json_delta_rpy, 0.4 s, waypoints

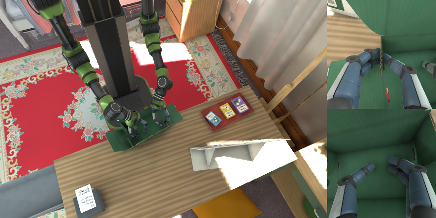R 557 -34 888, 46 15 -88, 9 -99 -12, 30, tips 0 -24 146, 12 23 146, -12 22 147. L 565 105 905, 78 -5 -62, -6 -100 0, 0, tips 0 6 144, 12 -8 146, -12 -7 146. Base. Camera 1025 -110 2198, -38 18 -91, 40 92 1

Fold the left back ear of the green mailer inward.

{"right": {"position": {"x": 0.7, "y": -0.6, "z": -4.5}, "rotation": {"roll": 0.1, "pitch": 0.1, "yaw": 0.1}, "grip": 0.28, "thumb": {"thumb_x": 0.0, "thumb_y": -0.3, "thumb_z": 0.1}, "index": {"index_x": 0.0, "index_y": 0.4, "index_z": 0.1}, "middle": {"middle_x": 0.0, "middle_y": 10.8, "middle_z": 2.9}}, "left": {"position": {"x": -10.3, "y": -1.1, "z": -21.1}, "rotation": {"roll": 1.7, "pitch": 1.3, "yaw": -0.5}, "thumb": {"thumb_x": 0.0, "thumb_y": -22.7, "thumb_z": -12.8}, "index": {"index_x": 0.0, "index_y": 20.1, "index_z": -9.0}, "middle": {"middle_x": 0.0, "middle_y": 17.6, "middle_z": -9.8}}, "base": {"forward": -0.1, "left": 0.0, "turn_left": 0.0}}
